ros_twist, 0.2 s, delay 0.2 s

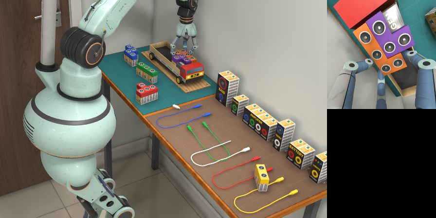R 541 197 92, 2 -2 -100, -50 87 -3, 50, tips 0 -21 147, 49 28 146, -19 10 147. Base. Camera -560 -1417 1104, 44 70 -56, 86 -50 4

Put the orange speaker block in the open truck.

twist: {linear: {x: 0.000, y: 0.000, z: 0.000}, angular: {x: 0.00, y: 0.00, z: 0.00}}
gripper: {position: 0.075}
thumb: {thumb_x: 0.000, thumb_y: -0.037, thumb_z: -0.008}
index: {index_x: 0.088, index_y: 0.054, index_z: -0.011}
middle: {middle_x: -0.034, middle_y: 0.008, middle_z: -0.003}
cmd_vel: {linear: {x: 0.000, y: 0.000}, angular: {z: 0.00}}
